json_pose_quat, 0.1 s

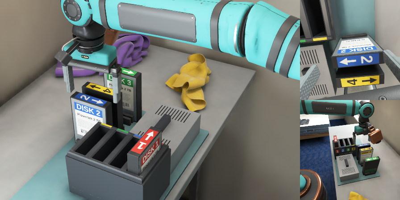R 640 -313 186, 0 0 -100, 96 -27 0, 110. Camera 420 631 839, 7 -81 -58, -100 -9 0
{"arm": {"position": [0.640, -0.313, 0.186], "rotation": [0.003, -0.798, -0.603, 0.000], "gripper": 0.110}}

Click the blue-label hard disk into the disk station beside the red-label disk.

{"arm": {"position": [0.652, -0.326, 0.185], "rotation": [0.000, -0.830, -0.558, 0.002]}}
